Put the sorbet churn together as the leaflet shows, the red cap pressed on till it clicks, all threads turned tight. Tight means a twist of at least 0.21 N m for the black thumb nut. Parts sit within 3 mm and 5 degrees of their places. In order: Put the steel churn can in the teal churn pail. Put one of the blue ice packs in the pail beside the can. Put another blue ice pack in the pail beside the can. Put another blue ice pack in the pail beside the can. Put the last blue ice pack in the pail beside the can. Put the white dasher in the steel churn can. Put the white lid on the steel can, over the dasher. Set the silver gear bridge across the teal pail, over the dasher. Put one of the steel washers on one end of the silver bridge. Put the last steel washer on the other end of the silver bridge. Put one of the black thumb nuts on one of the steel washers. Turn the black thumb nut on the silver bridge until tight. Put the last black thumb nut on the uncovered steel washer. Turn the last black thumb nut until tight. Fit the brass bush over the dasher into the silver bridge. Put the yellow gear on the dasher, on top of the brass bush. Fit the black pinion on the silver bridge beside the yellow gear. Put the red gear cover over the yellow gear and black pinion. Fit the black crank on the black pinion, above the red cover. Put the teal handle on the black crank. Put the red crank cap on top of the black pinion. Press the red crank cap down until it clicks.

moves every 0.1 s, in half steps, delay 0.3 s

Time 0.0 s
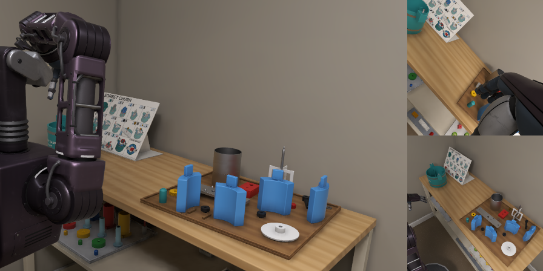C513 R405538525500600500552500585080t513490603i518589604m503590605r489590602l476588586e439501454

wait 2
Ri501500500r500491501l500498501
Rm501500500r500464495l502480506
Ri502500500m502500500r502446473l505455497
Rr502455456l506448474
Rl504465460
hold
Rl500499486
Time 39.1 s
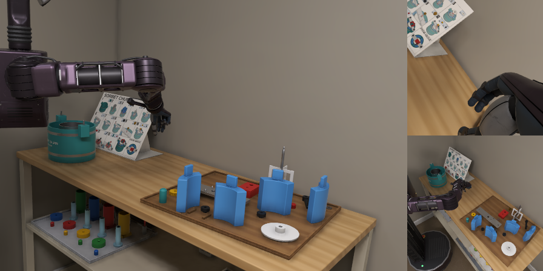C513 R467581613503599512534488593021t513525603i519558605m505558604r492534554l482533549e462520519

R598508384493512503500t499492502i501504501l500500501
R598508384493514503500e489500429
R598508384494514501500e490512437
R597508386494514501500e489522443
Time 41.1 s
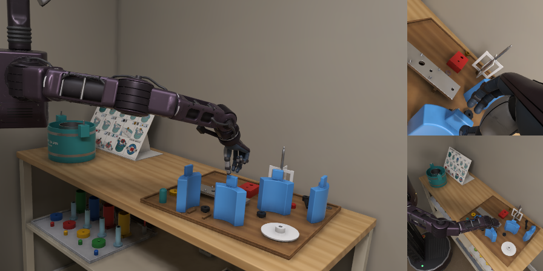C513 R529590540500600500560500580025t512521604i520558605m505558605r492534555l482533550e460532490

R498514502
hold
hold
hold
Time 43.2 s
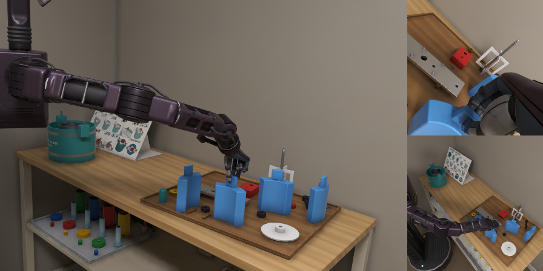C513 R529595541500600500560500580007t513528604i519548605m505547605r492534553l483533548e460534491

R496372501
R498380502i499490496m499489494r500500498l500500498
R496406501
R496440501
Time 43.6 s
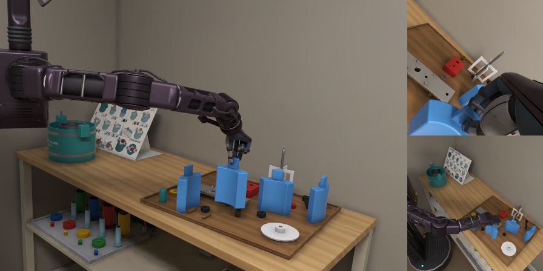C513 R529575541500600500560500580007t513528604i519548605m506547606r492534550l482533546e459524488

R498470502i498491496r500501498l500501499
hold
hold
hold
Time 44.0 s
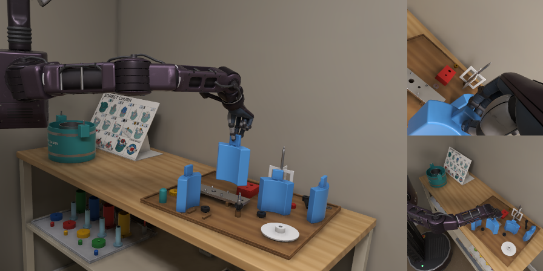C513 R529563541500600500560500580007t513528604i520547605m506547606r492534549l482533544e459518489

hold
Rr499501499l500501499
R494496501
R493496503
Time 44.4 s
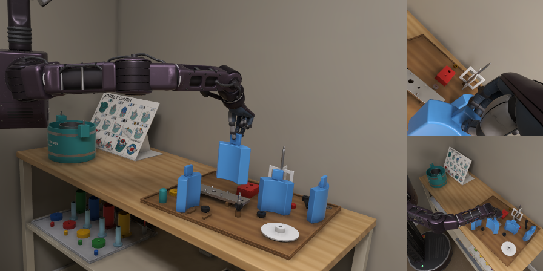C513 R529563541500600500560500580007t513528604i520547605m506547605r492535548l482534544e459518489

hold
hold
hold
B499503502
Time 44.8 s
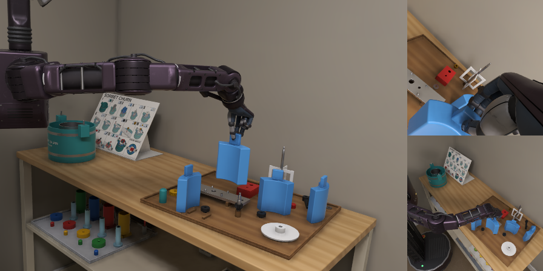C513 R529563541500600500560500580007t513528604i520547605m506547605r491535547l482535543e459518488

B497511507
B493522514
B490534521
B487544527
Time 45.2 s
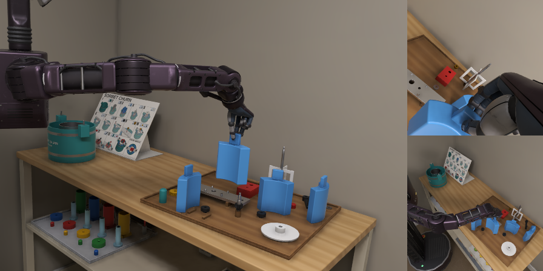C513 R528563543500600500559500581007t513528604i520547605m506547605r491535547l482535543e458518491

B484553533
B481559537
B480563539
Ri499492497m499488494r500501500 B480563539
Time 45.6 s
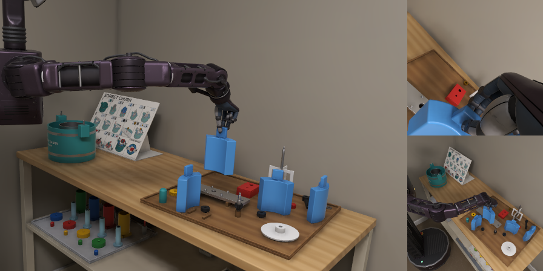C513 R515563571500600500553500585007t513528604i520547605m506547605r491535547l482535543e449518513

B480561538
B481557536
B484552533
B487544528
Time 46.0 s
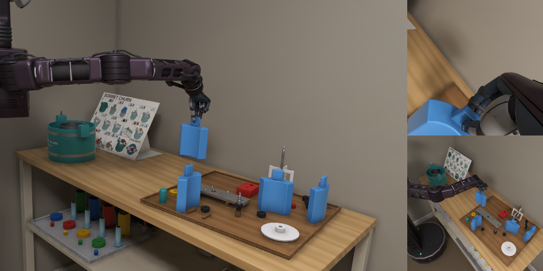C513 R491562610500600500543500590007t513528604i521547605m507547606r491536547l482535543e433518544

B490534521
B493522514
B497511506
hold
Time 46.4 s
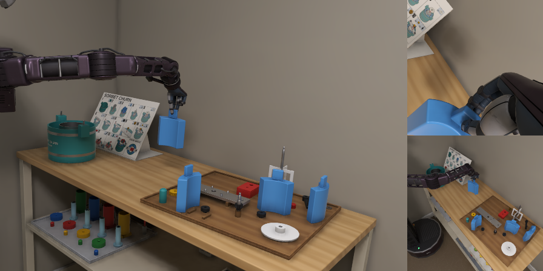C513 R471562637500600500535500594007t513528604i521547605m507547606r491536547l482535543e419518566

Ri498493498m497487493
hold
hold
hold
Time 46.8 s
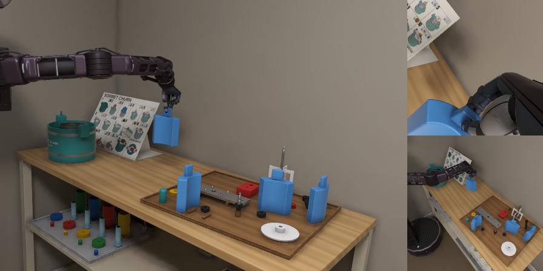C513 R470563639500600500534500594007t513528604i521547605m507547606r491536547l482535543e417518569

Ri498492497m500489494
hold
hold
hold
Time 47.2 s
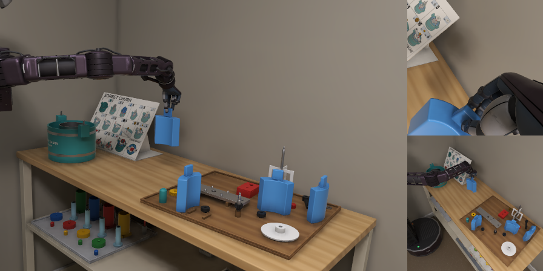C513 R469562640500600500534500594007t513528604i520548606m504547605r491536547l482535543e417518569

hold
R480480508
R463466521500498500500
R431466542500494500500
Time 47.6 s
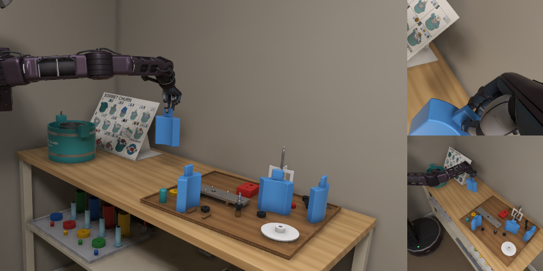C513 R469563640500600500534500594007t513528604i520548606m504547605r491536547l482535543e417518569

R401480560500492500500
R380488573500490498500e496472509
R375490576500490500500e494468521
R375490576500490500500e493468535
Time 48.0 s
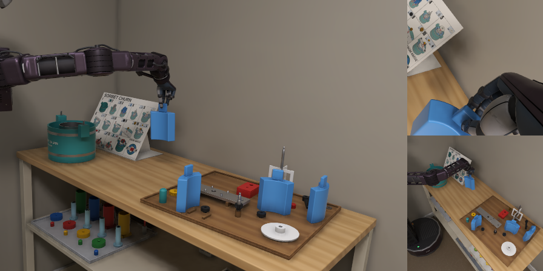C513 R458558647500600500531500595007t513528604i520548606m504546605r491536547l482535543e417515568

R375490576500490500500e491470545
R375488576500490500500e488470553
R375488576500490500500t500520492e484470560
R375490576500492500500e481472570
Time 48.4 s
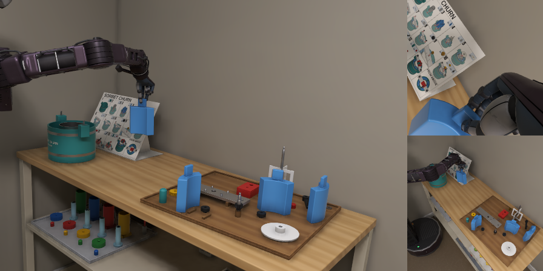C513 R434557662501600500525500597007t513528604i520548606m504546605r491536547l482535543e415508574

R375490576500492500500e475472577
R375490576500490500500e470476582
R375490576500490500500e463476585
R375490576500490500500e457480587
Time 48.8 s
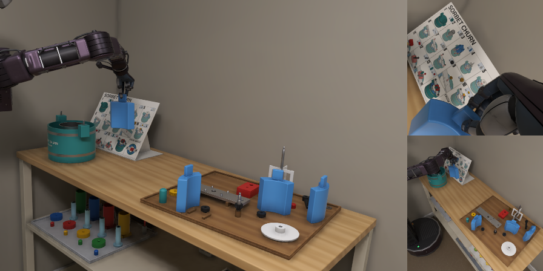C513 R411556677501600500519500598007t513528604i520548606m504547605r491536547l482535543e411502587

R375488576502490498500e448482590
R378490574502490498500e442488589
R378490574500490500500e434492589
R382490571500492500500
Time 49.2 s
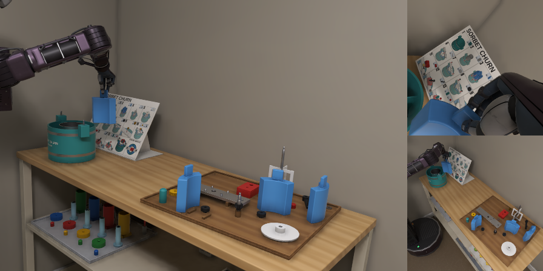C513 R387554692501600500513500599007t512528604i520548606m504547605r491536547l482535543e403498605

R389492566500492500500
R415500551502494498500e454528560
R441508533502496500500e476538540
R473508515502498500500
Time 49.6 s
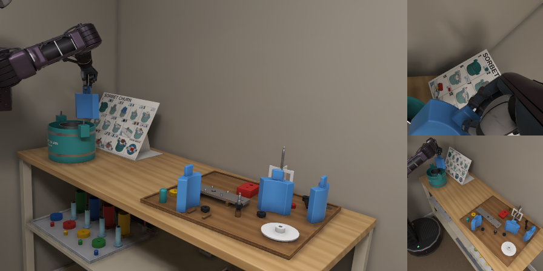C513 R364553706502600500507500600007t512528604i520548606m504547605r491536547l482535543e390498622

R489502504
hold
hold
hold
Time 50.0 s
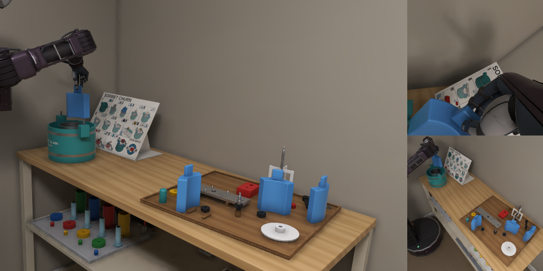C513 R357555711502600500505500600007t512528604i520548606m504547605r491536547l482535543e386503627

hold
R502496498
hold
hold
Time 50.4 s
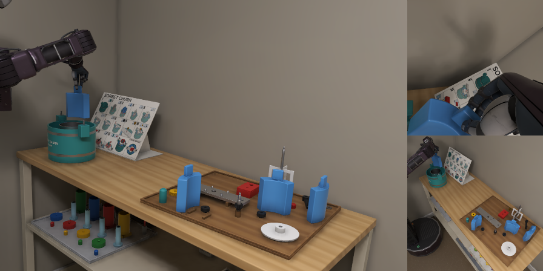C513 R357555711502600501505499600007t512528604i520548606m504547605r491536547l482535543e386503627

Rt499520492i498491496m500488493
hold
hold
R497514493500494502500e515524499
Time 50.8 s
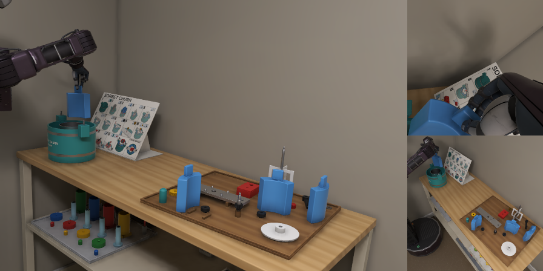C513 R357555711502600501505499600007t512528604i520548605m503546605r491536547l482535543e387503627

R498528491501488504500e525544497
R498532491501490504500e523546498
R497526495e514538501
R496544497e511552504
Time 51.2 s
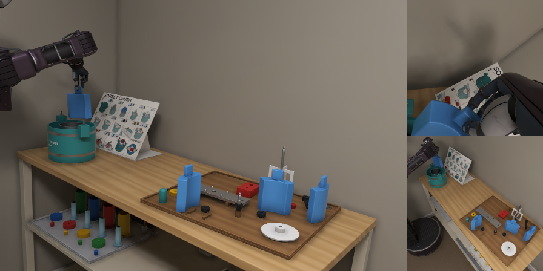C513 R357557710500600501501499600006t511527604i519547605m501546605r491536547l482535543e389507627

R496568499e511576508
R498586502e509594506
R499588504m503488493
R498590502e498592502
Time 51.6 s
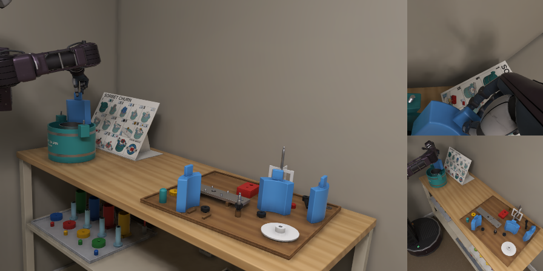C513 R357567709499600501499499600006t511527604i519547605m501546605r491536547l482535543e392518627

R496586499e496582497
R496572499e493574497
R498550500e490552498
R498536498
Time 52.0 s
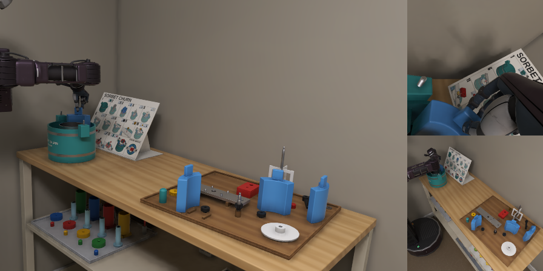C513 R357585710499600501499499600006t511527604i519547605m501546605r491536547l482535543e392536628

R498522498
R498514498
R498508500
R498502500
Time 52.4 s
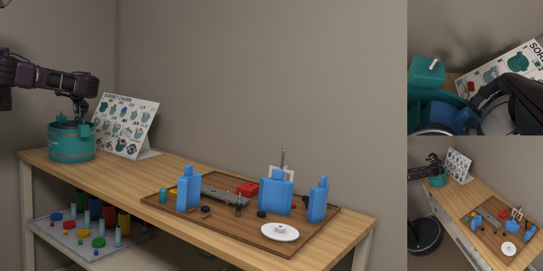C513 R357593710499600501499499600006t511527604i519547605m501546605r491536547l482535543e390544627

hold
Rt499521492m503488493
R498500500
Rm502489494
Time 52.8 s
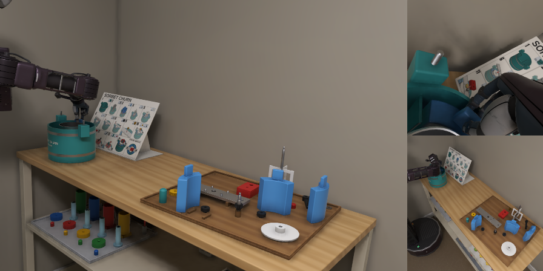C513 R357595710499600501499499600006t511527604i519547605m501545605r491536547l482535543e390544627

R496500499t499511497i499496499m497493497
Rt500501500i500501500m495500500
Rt500498500i500503500m496502500
Rt501496500i500505500m498504500
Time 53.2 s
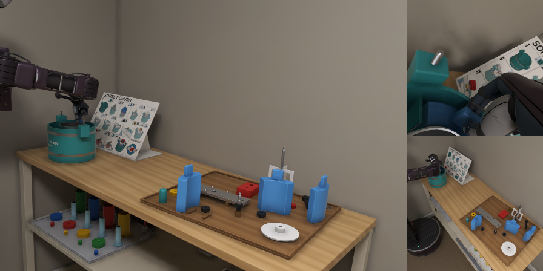C513 R357595710499600501499499600007t510527605i519546605m507546605r491536547l482535543e390544627

R500502500m499504500
hold
Rt500500499m499504501
Rm499505501
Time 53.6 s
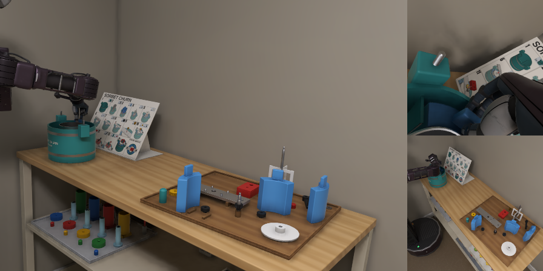C513 R357595710499600501499499600013t511523605i519551605m503547604r491536547l482535543e390544627

R500492500
R500478500m499506502
R500464502
R498460500t501501500i500501500m501502500r500499503l500499503
R496468499t501501501i500502500m502501500
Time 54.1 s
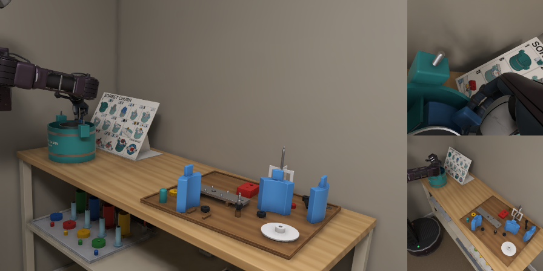C513 R357593710500600501499499600016t511523604i519552605m502552605r491536547l482535543e390544627

Rr500498506l501498505
R498494500t501501500m502500500r500500503l500500503
Rt501501500r500500503
Rr500500502l500500501
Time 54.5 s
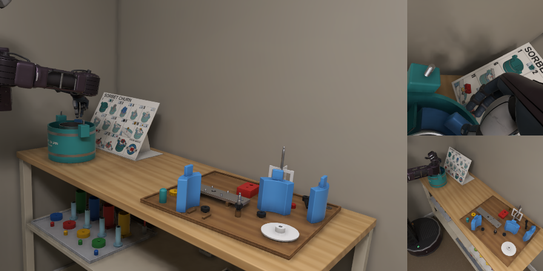C513 R357587710500600501499499600017t512523605i519553605m504554605r491535550l482534546e391541627

R498502500l500500501
R498516498498500500500r500500502
R497532495l501500501
R497538495r500500501
R498534498
